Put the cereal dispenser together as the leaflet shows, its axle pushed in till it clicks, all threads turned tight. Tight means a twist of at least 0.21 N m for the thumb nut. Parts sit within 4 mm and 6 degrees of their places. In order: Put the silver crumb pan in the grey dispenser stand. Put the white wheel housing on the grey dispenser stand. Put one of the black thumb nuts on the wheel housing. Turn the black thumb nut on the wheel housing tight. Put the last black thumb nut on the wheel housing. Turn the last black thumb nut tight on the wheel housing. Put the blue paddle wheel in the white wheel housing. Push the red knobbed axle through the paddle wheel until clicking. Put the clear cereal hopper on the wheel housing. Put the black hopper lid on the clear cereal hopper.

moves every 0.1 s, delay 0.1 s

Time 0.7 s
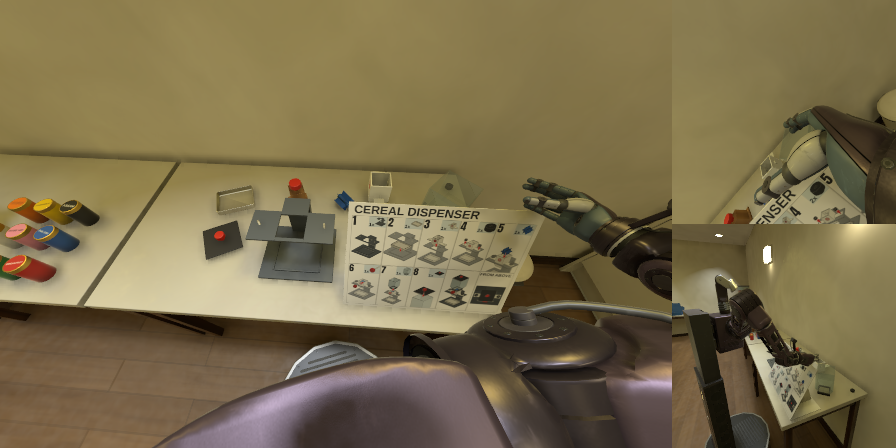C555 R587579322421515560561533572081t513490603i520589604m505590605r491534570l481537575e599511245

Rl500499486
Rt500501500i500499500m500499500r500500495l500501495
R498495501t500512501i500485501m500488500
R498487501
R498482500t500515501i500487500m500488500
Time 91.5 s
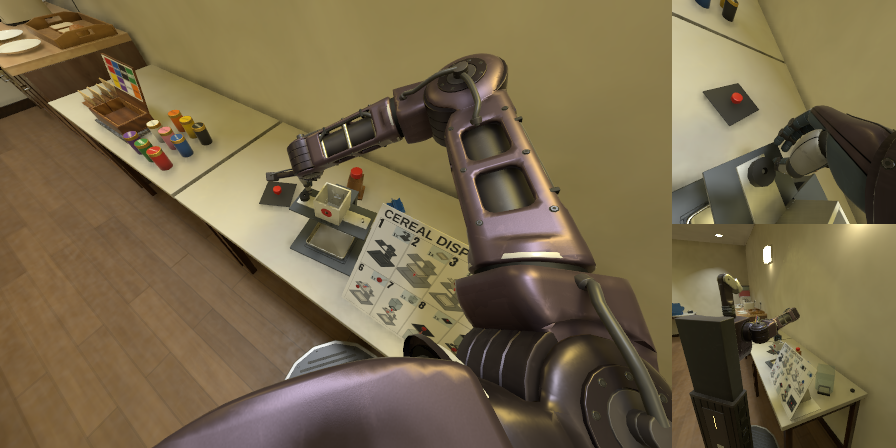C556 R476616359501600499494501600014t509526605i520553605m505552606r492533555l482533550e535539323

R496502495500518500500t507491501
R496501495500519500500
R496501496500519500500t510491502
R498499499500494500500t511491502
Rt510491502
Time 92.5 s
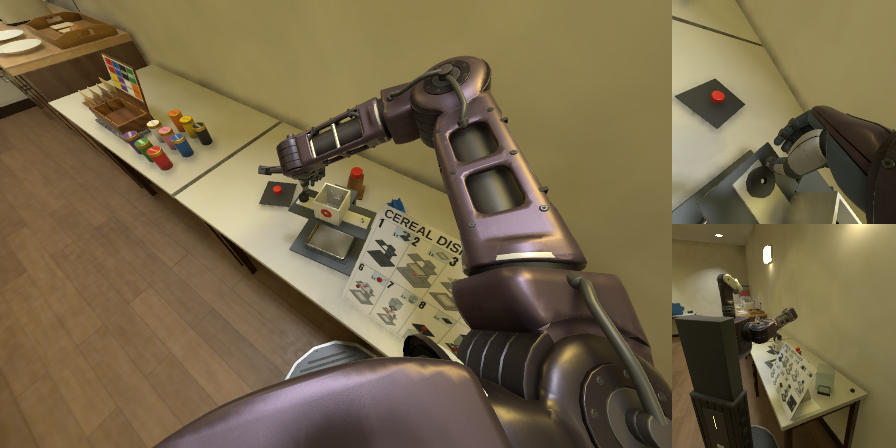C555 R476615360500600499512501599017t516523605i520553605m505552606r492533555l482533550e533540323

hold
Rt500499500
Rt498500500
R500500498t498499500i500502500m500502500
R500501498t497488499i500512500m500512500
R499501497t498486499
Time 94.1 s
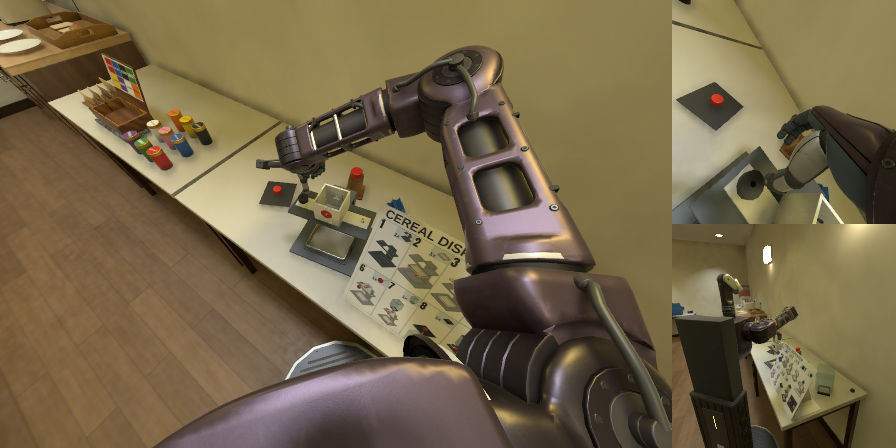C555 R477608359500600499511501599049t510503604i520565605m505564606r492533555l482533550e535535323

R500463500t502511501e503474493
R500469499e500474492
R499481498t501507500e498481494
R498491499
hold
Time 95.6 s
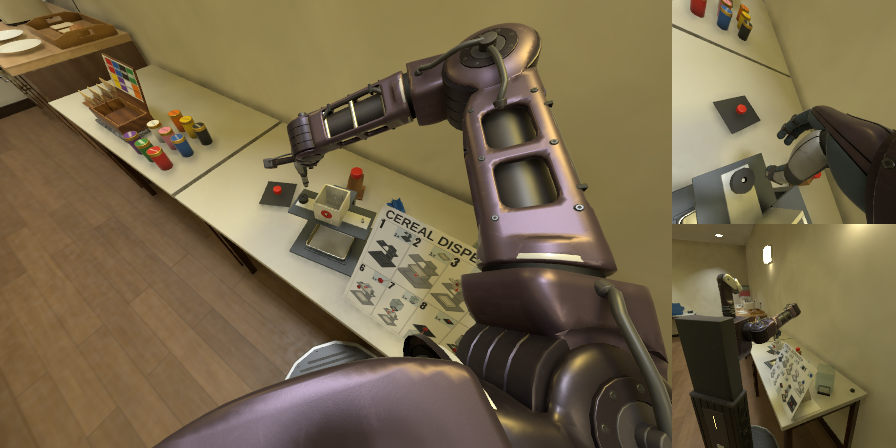C555 R474608359500600500472500596038t512514605i520565605m505564606r492533555l482533550e539533322

R498517498501495500500
R499515499
R500513499
R500513499
hold
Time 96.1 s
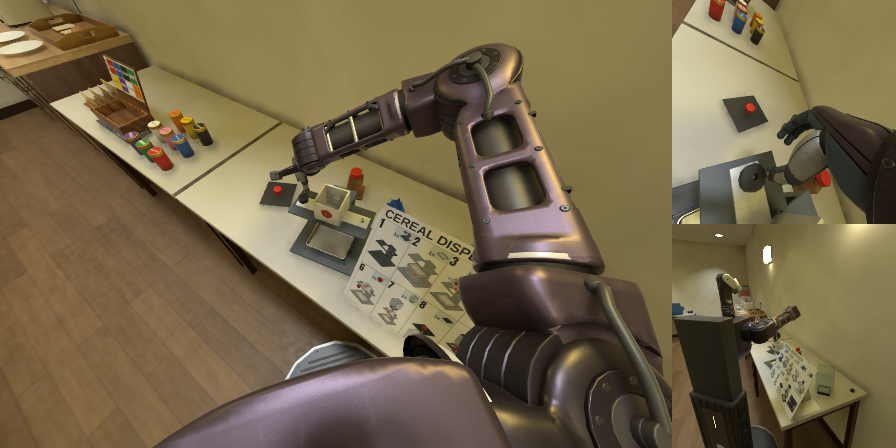C555 R473612360500600500467499595037t512515604i520565605m505564606r492533555l482533550e539537324

Rt501500501
R500513501500500500500
Rt502500501
hold
Ri500499500m500498500
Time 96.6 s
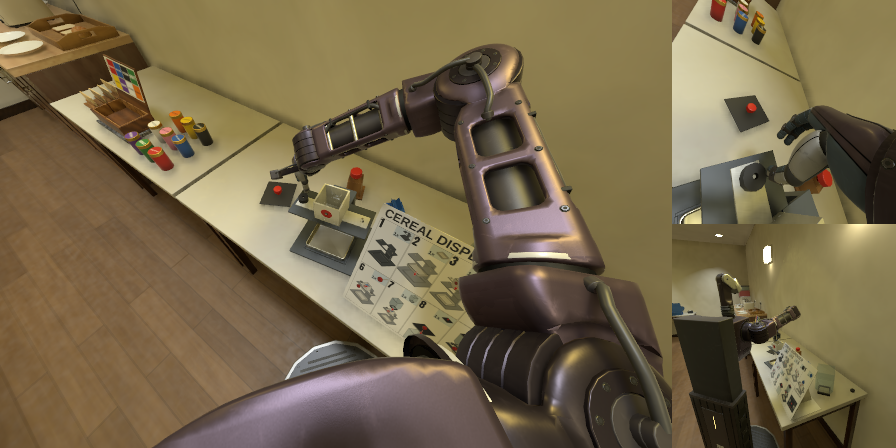C555 R473612360499600499467501594037t512515604i520565605m505564606r492533555l482533550e539537324

R500514501501501499500t501510501i500488500m500488500
R501516502502502499500
R501517502502501499500i500494500m500494500
R501517503502499499500t501503499i499498499m500498499
R501518504501500499500t502514497i499494498m500494497r500501499l500500499
R501518504501502499500t503527492i498487496m499487495r500500498l500500498
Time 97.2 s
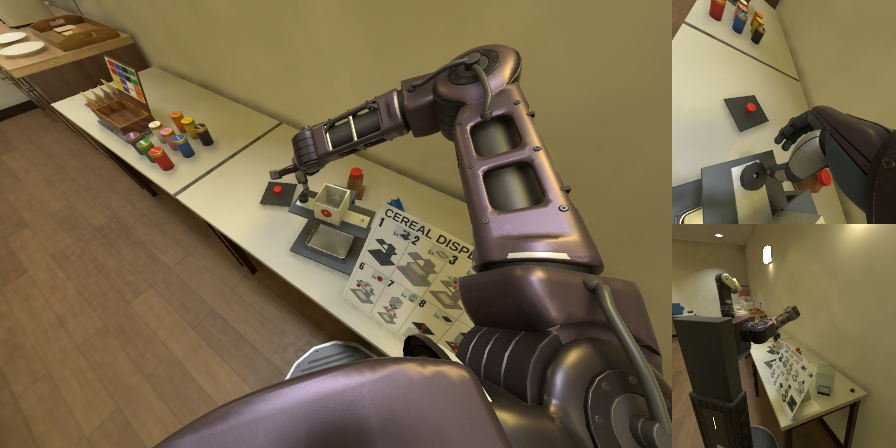C555 R473612360500600500467500594026t511516604i520555605m505554605r492533555l482533550e539537325

Rt505539485i498482494m499483492r500500497
R498502504500499500500t505539484i498486494l501500498
Rt506536484r500500498l501501498
Rt503519491i498493497m500496499r500500498
Rr500500498l500500498
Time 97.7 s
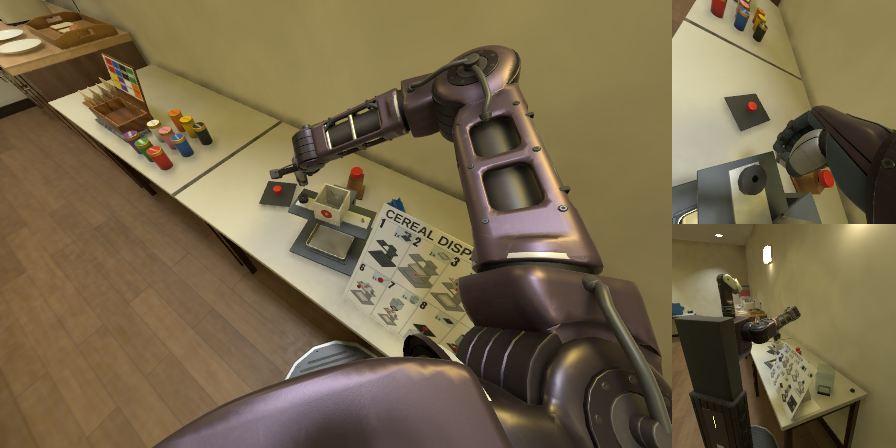C556 R473613359500600498467502594000t514540598i519544602m505540599r492534552l483533547e540537322

Rt503516490i499492496r500500498l500500498
Rt502517489m499497498r500500498
Rt498476505i502517503m500520506r500500504l500499504
R499500499500501500500t498472505i501519503m501521505
Rt498473505i500519503m500518505
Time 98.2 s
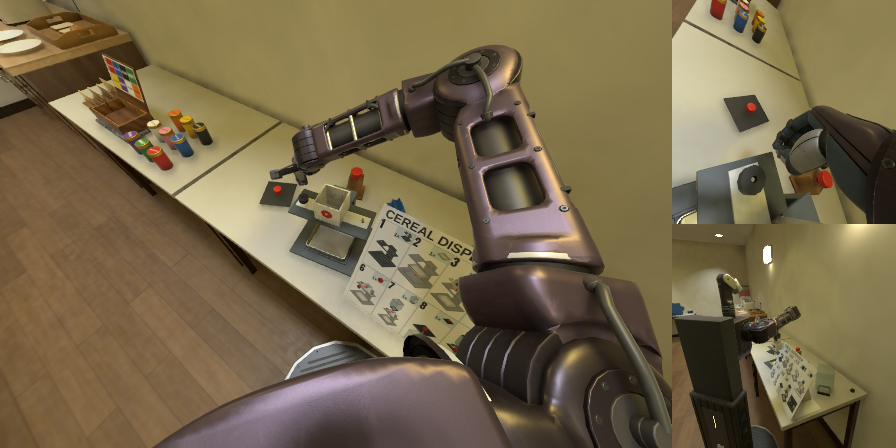C555 R473613360500600499467501594001t514535600i521550604m505548603r492533552l482533547e539537323

R499499498500499500500m499511501r499501502
Rm499506500
Rm500504500
Rt500500501
R500500499500501500500
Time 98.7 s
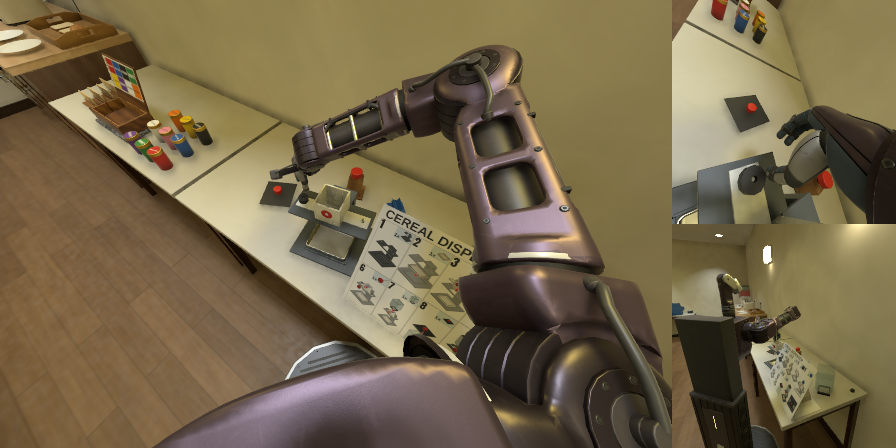C555 R473613359500600499466501594039t512514604i521565606m505565605r491534555l482532550e540537323

Ri499499499
hold
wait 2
R499500499500501500500
hold
R499500497501499500500
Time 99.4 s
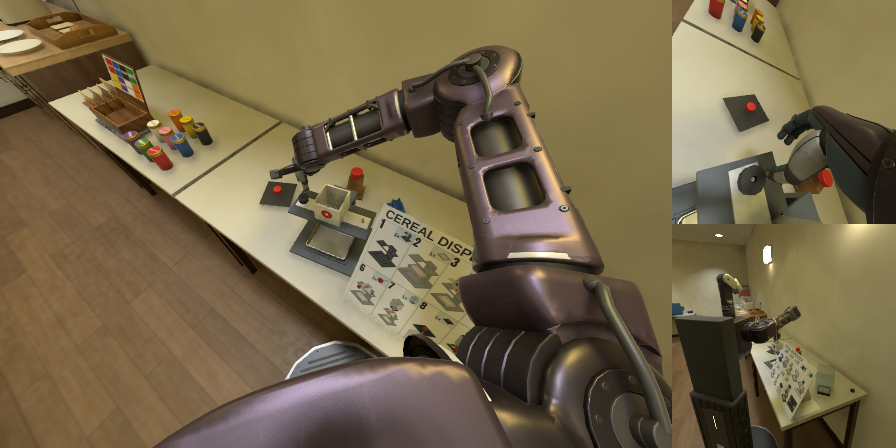C555 R473613360500600499468501595038t512514605i520564605m505565605r491534555l482532550e539537323

R499502488501494500500t501500500
R500504479501490500500t501500500
R501507473501489500500
R500509472500490500500t504488502e508500499
R499508478500493499500t506479504e503501500
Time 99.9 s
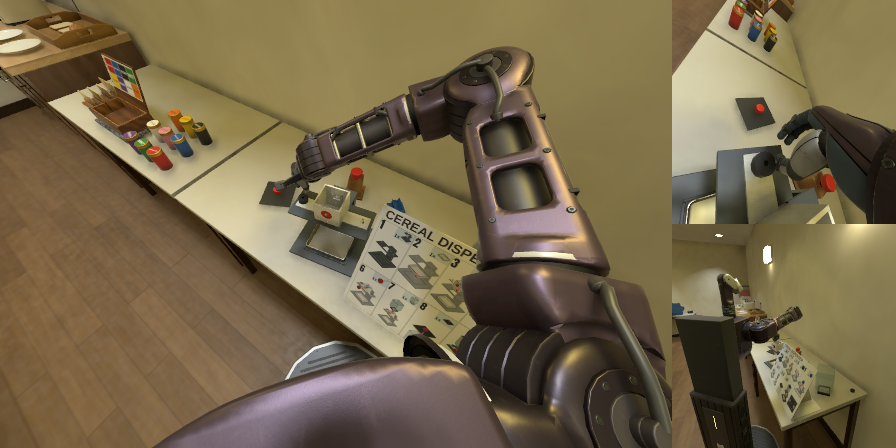C556 R473614352500600501455499589015t507537598i520564605m505565605r491534555l482532550e543537322

R498506485499497499500t507469507e500504501
R498506488t508462507e499505501
Rt510458507e499505501
Rt514452506
Rt516448504
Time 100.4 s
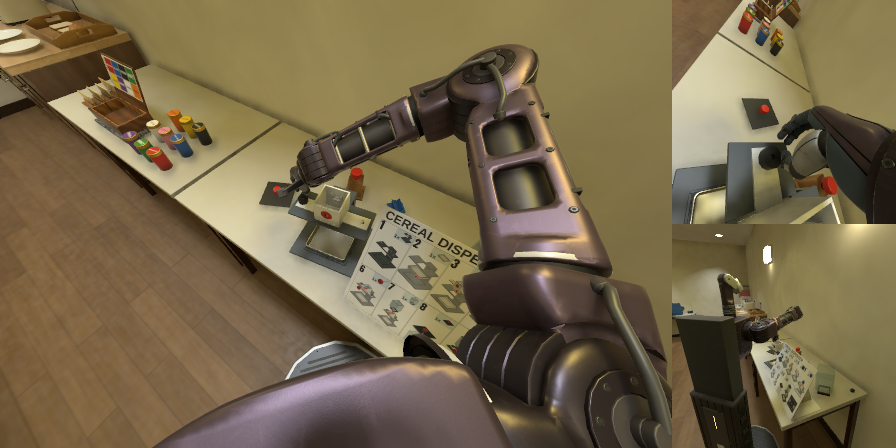C556 R473614351500600502453498588015t505537598i520564605m505565605r491534555l482532550e543537321

Rt512476508i500492500m500491500
R500509485497500500500t509486506i500489500m500488500
R499511483496501500500t508488505
R498510485t508485506i500495500
R497508488497499501500t509484508i500498500m500497499
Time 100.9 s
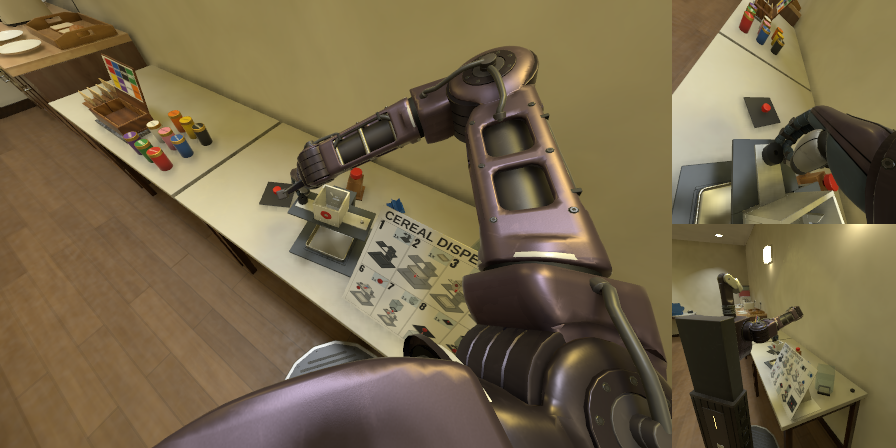C556 R473614349500600501454500589000t504546595i520555606m505553606r491534555l482532550e543537322

R497508490t509490506i499493498m500493497r500500498l500501499
R497507490498499500500t510495504i499489496m500490495l501500498
Rt510491506i499491498m500493497r500500498
Rt509487507i499494498m500495498r500500498l501500498
R497507491498501500500t509485508i499495499m500496499r500500498l501500498
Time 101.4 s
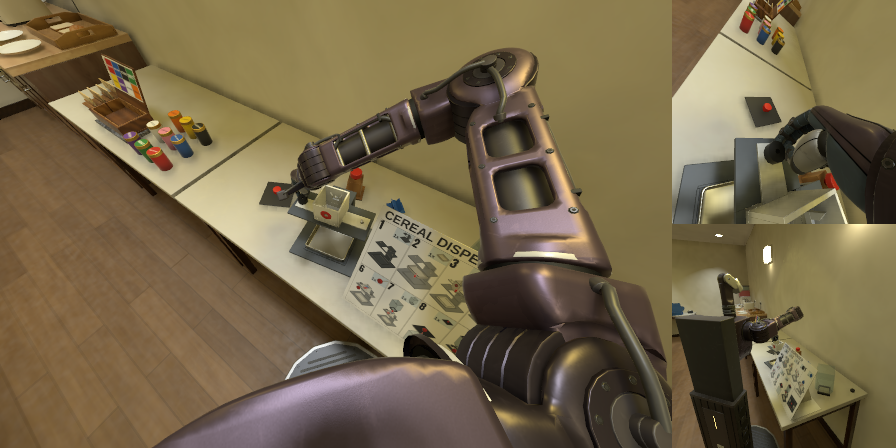C556 R473615349500600500453500589000t504547595i520555606m505553605r491534553l483533548e543538322

R497507491498508500500t509483508i499496499m500497499r500500498
R497507491498514500500t509482509i500497499m500498499r500500498l500500498
R497507491498517500500t509481509r500500498e486505502
R497507491499518500500r500501498l500501499
R497507491499519500500r500501499
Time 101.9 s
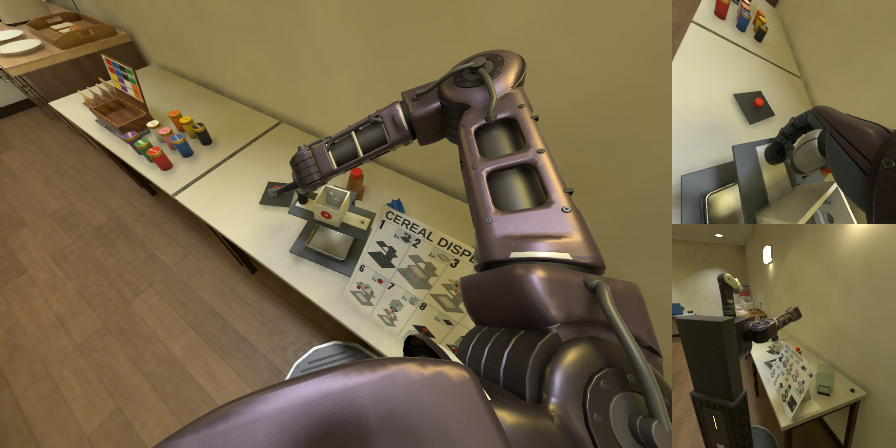C556 R473614349499600500475499597000t504548594i520554605m506554605r492534550l482533545e539538322

R498506491498519500500t508481509i499497499m499496499
R498506491498518500500t508482509r500501499l500501499
R498506491498518500500i499496499e483504501
R498507493498519500500t505484508i499494499m500494498e480499500
R499507494498516499500t504489507i498491498m500490496r500501499l500500499e480496499
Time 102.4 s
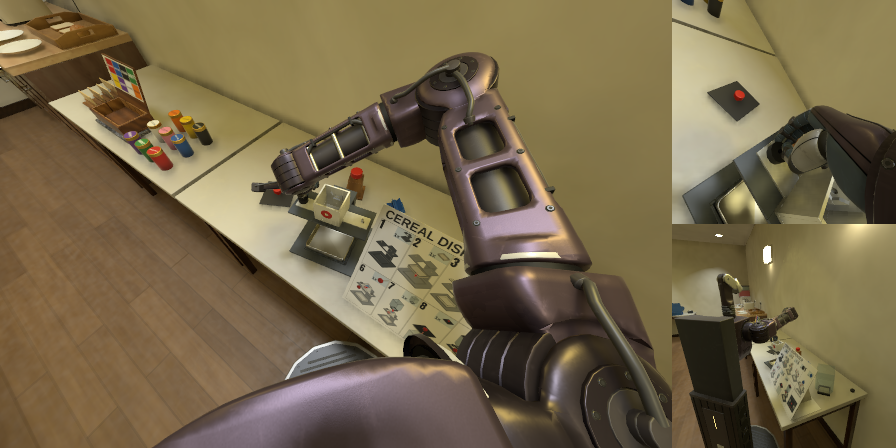C556 R473614349498600500508500600000t510547595i521556605m505557606r492535549l482535544e532538323

R499507494499510499500t504491506m500489496r500501498e487497499
hold
Rt504490506l500501499
Rt503489506m499490496
R499499499500500500500i498492498
hold
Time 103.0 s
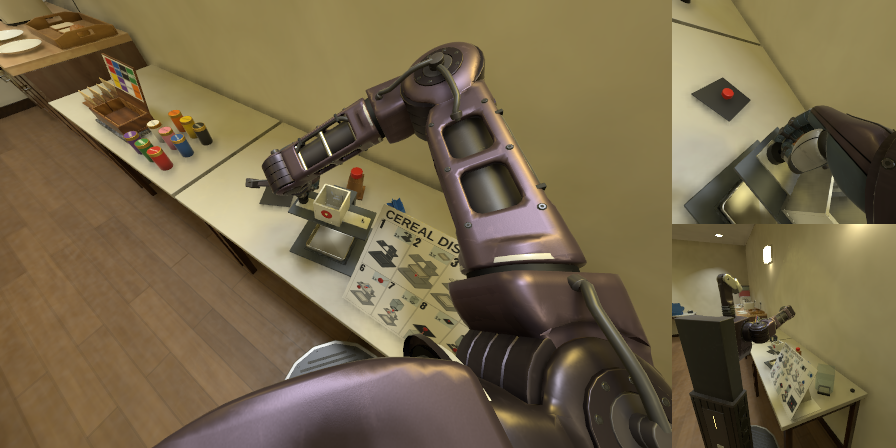C556 R473614349499600501517499599000t510547595i521555606m505556606r492536547l482535543e529536323

Rt503492506i499492498m500490497
Rt503494504
hold
hold
R499499498500500500500
hold
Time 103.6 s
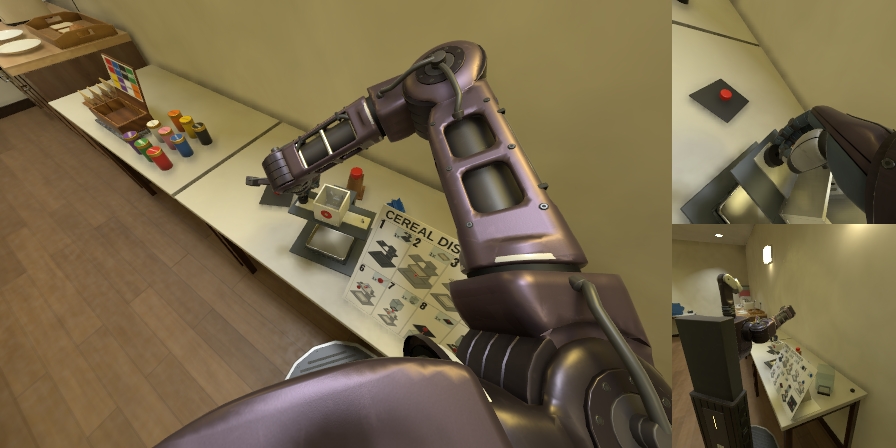C556 R474613350499600501517499598000t511543598i520552605m506552606r492536547l482535543e529536322

Rt502496503i499493498m499491497
Rt501495503i499495499m499494498
R498501497t501493503i499497499m500496498r500500501l501499501
R498504495499500500500t500491503i499500500m500498499
R498510491498500500500t500484504i500506501m501505500r500499504l500500502e495502500
R497512489497500500500t500476505i501512501m500512501r500497504l500499503e494501500
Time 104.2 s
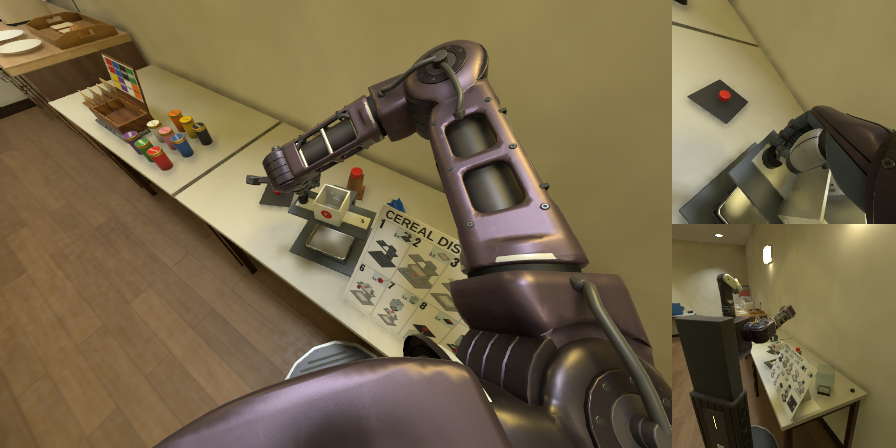C555 R474613350498600502518499598000t513541599i520552605m505551605r492536548l482535544e529536323

R497512490497498499500t499473505i500513500m500513500r500499504l500498506e492498499
Rt499466507i500510499m500511500e494498499
Rt499458508i500505500m500506500r500500502
R498505495498500500500t499455507m500502500r500500502
R498500495t500451506
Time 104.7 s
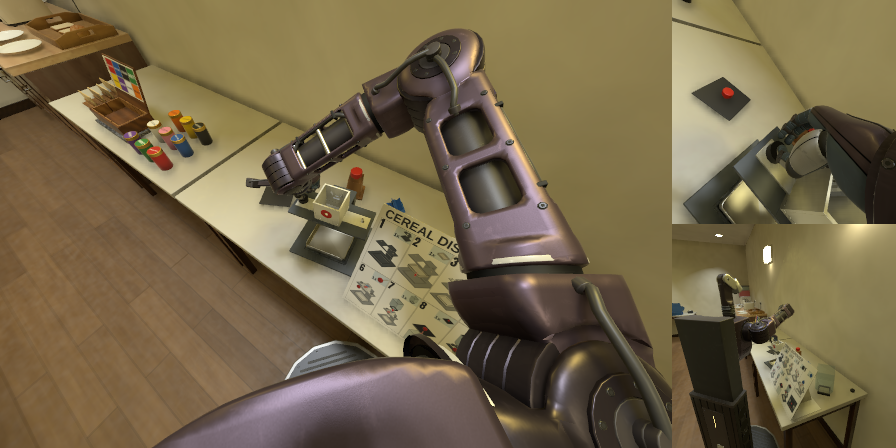C556 R474614349499600500517500599015t513538597i520565605m505566605r492534553l482533549e527533322

R498494493t501448504i500499500m500499500r500500502
R497489491t501451501
R499480497t500492500
R500471500t499518502
R500470500t498523503e502477493
